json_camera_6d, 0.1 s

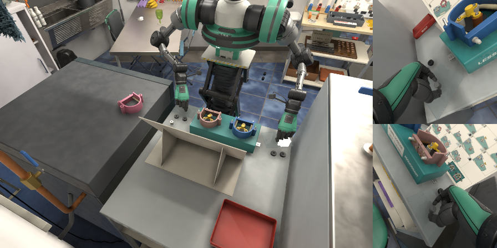R -5 -96 1199, 3 68 74, 8 73 -68, 12, tips 15 28 124, 16 67 126, 7 43 67, -10 41 61, -22 39 55. L 454 65 1035, 2 69 73, 41 -67 62, 13, tips 14 -27 124, 15 -67 126, 7 -44 68, -10 -41 60, -22 -40 55. Base. Camera 834, -2 -68 -73
{"right": {"position": [-0.005, -0.096, 1.199], "rotation": [0.996, -0.077, 0.036, 0.081, 0.732, -0.677], "gripper": 0.012, "thumb": [0.015, 0.028, 0.124], "index": [0.016, 0.067, 0.126], "middle": [0.007, 0.043, 0.067], "ring": [-0.010, 0.041, 0.061], "little": [-0.022, 0.039, 0.055]}, "left": {"position": [0.454, 0.065, 1.035], "rotation": [-0.914, -0.280, 0.294, 0.405, -0.671, 0.621], "gripper": 0.013, "thumb": [0.014, -0.027, 0.124], "index": [0.015, -0.067, 0.126], "middle": [0.007, -0.044, 0.068], "ring": [-0.010, -0.041, 0.060], "little": [-0.022, -0.040, 0.055]}, "base": [0.000, 0.000, 0.000]}

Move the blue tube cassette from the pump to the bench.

{"right": {"position": [-0.005, -0.103, 1.191], "rotation": [0.996, -0.077, 0.036, 0.081, 0.732, -0.677], "gripper": 0.013, "thumb": [0.015, 0.027, 0.124], "index": [0.015, 0.067, 0.126], "middle": [0.007, 0.043, 0.069], "ring": [-0.010, 0.040, 0.065], "little": [-0.022, 0.039, 0.057]}, "left": {"position": [0.450, 0.052, 1.020], "rotation": [-0.914, -0.280, 0.294, 0.405, -0.671, 0.621], "gripper": 0.013, "thumb": [0.015, -0.027, 0.124], "index": [0.015, -0.066, 0.126], "middle": [0.006, -0.043, 0.072], "ring": [-0.010, -0.040, 0.063], "little": [-0.021, -0.039, 0.059]}, "base": [0.000, 0.000, 0.000]}
